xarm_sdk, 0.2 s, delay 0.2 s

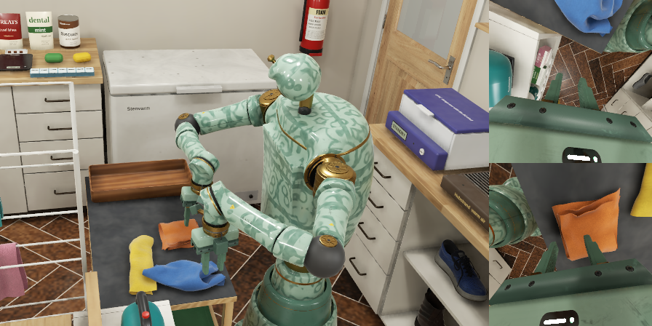R 368 -54 55, 9 1 -100, 100 1 9, 50. L 402 296 169, 0 0 -100, -98 -17 0, 31. Base. Camera 712 1371 1132, -28 -82 -50, -96 28 8
right.set_servo_cartesian([368.4, -54.4, 55.2, 175.0, -0.5, 90.6])
right.set_gripper_position(388)
left.set_servo_cartesian([401.9, 295.8, 169.3, 179.8, -0.1, -80.0])
left.set_gripper_position(238)
base.move(0.0, 0.0, 0.0)

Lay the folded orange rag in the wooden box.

right.set_servo_cartesian([369.7, -54.9, 34.8, 175.0, -0.5, 90.7])
left.set_servo_cartesian([401.9, 295.7, 169.3, 179.8, -0.1, -80.0])
base.move(-0.1, 0.0, 0.0)
